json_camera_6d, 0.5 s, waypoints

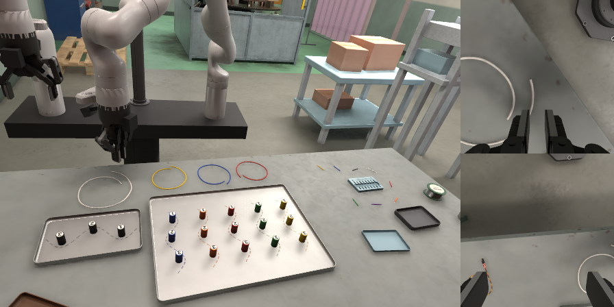R -481 -143 711, -12 83 54, 97 -1 23, 85. L -297 -5 784, -12 83 55, 34 -48 81, 14. Camera 529, 12 -83 -54
{"right": {"position": [-0.481, -0.143, 0.711], "rotation": [-0.194, -0.556, 0.809, 0.974, -0.007, 0.228], "gripper": 0.085}, "left": {"position": [-0.297, -0.005, 0.784], "rotation": [-0.933, -0.283, 0.223, 0.340, -0.483, 0.807], "gripper": 0.014}}

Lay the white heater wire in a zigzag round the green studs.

{"right": {"position": [-0.481, -0.143, 0.711], "rotation": [-0.194, -0.556, 0.808, 0.974, -0.008, 0.228], "gripper": 0.085}, "left": {"position": [-0.305, 0.003, 0.785], "rotation": [-0.947, -0.261, 0.189, 0.299, -0.492, 0.818], "gripper": 0.014}}
